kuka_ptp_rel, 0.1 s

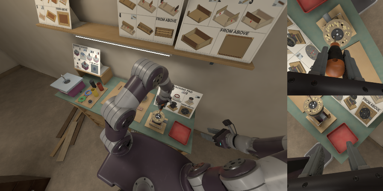R joints 41 7 24 130 62 41 29, 325 -247 376, 33 47 -82, 81 -58 -1, 50. L joints -19 20 27 98 0 34 62, 418 63 335, 0 -1 -100, -69 72 -1, 33. Torso joints 969. Base. Camera 10 30 977, 55 25 -80, 42 -91 0

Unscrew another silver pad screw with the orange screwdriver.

L: PTP_REL {A1 -0.06, A2 -0.11, A3 0.07, A4 0.09, A5 0.09, A6 0.02, A7 -12.26}
L: GRIP(0.4)
